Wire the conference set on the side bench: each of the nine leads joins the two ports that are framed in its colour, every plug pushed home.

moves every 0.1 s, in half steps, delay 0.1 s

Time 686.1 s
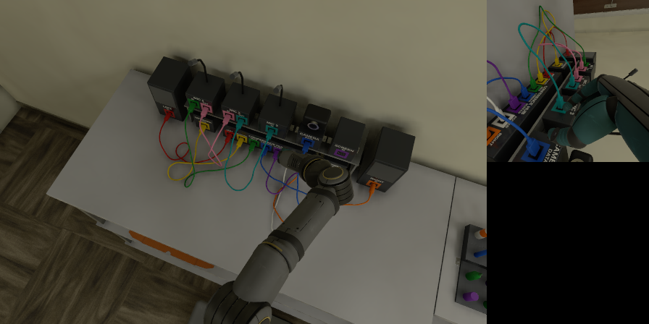C565 R539699352524577560407499538019t513517604i513561606m506537562e505649256

B500474500
B500489500
hold
hold
hold
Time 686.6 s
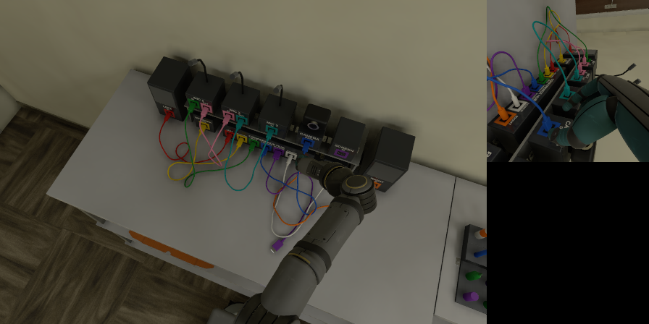C565 R545700349524577560407500538019t513517604i513561606m506537562e511649253

hold
R502502496494502502500
R500506490489504506500e492504506
R497514482480506510500e485508514
R495518474472508513500e486510515
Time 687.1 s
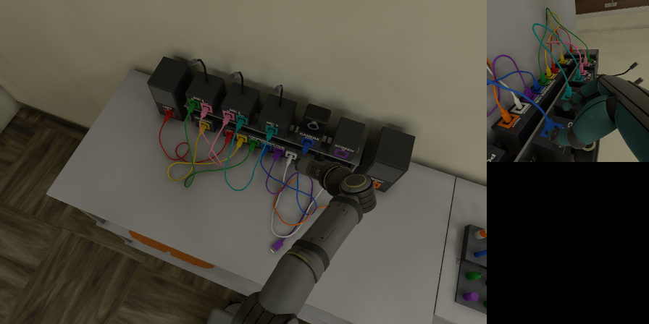C565 R545701348523581555408499540019t513517604i513561606m506537562e510649255

R495524469465510516500
R497526465461512519500
R495528464460514520500
R495528464461514521500
R495528464461514521500
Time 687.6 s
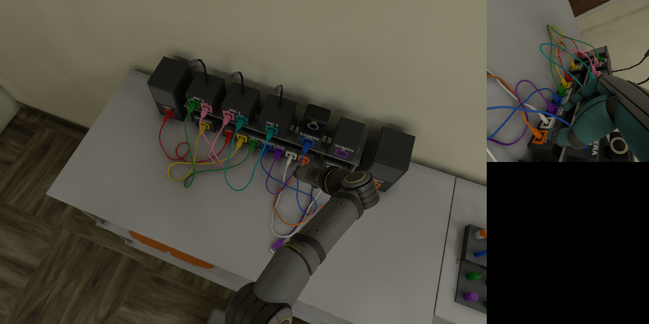C565 R543707339514595527412499548019t513517604i513561606m506537562e509652259

R498528464461512521500
R498530464462512523500
R497530465463512525500
R495530464463512525500
R497532462463512525500
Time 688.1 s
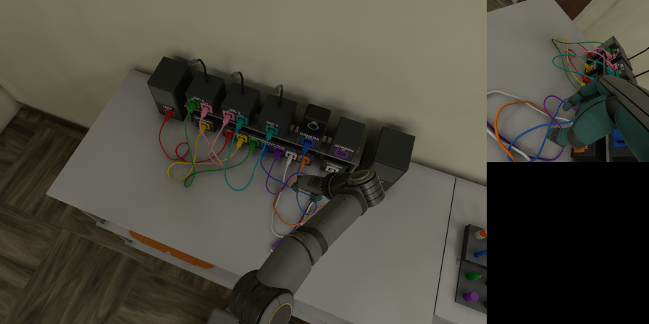C565 R541714330498600498418499557019t513517604i513561606m506537562e511656264

R497534462465514526500
R497534462466514528500
R497540460466514528500
R496546458466512528500
R496554458469512528500
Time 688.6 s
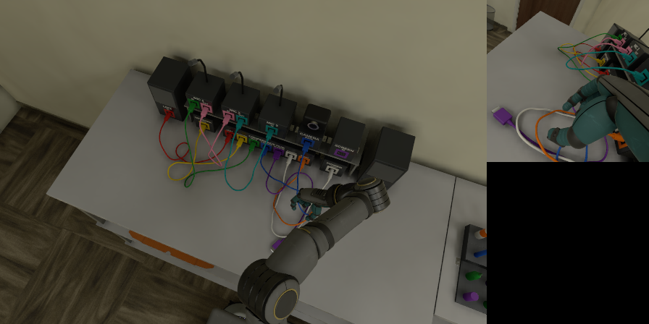C565 R540723320476593473424499565019t513517604i513561606m506537562e515661270

R496558458470510527500
R498550464477508522500
R498538474484506515500
R499520486
R501508494497502502500
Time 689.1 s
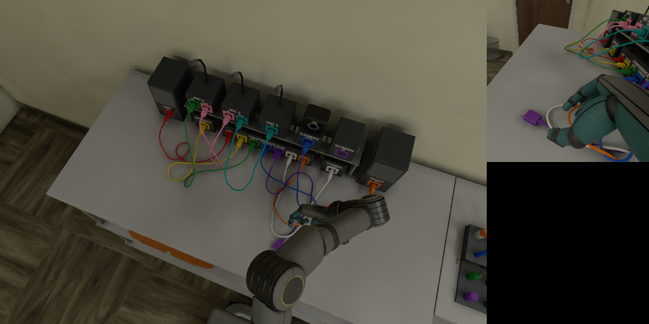C565 R538732313460583460429499570019t513517604i513561606m506537562e518667274

R502500499
hold
hold
R487510492500502500500t500502500i500498500
R470520487500506500500
R451534477500510500500
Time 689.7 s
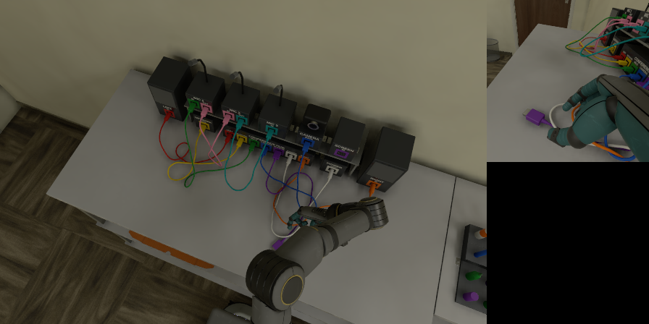C565 R536734312459582460430500571018t513518604i513560606m506537562e516666274

R443544473500512500500e454488489
R452548476e462500499
R472544486500506500500
R490532493
R498520497
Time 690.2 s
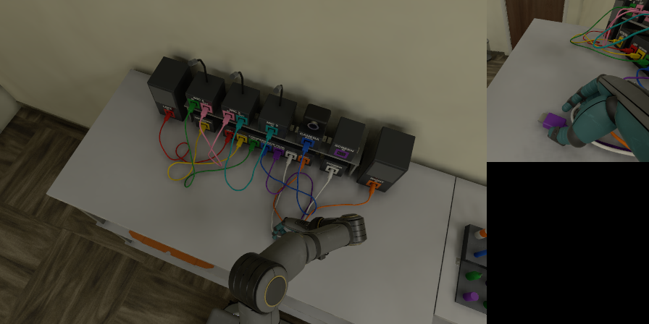C565 R527744308457582463435500576017t513519604i513559606m506537562e510665273

R500510500
hold
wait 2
Rt499505500i500494500
hold
Rt499505500i500493500
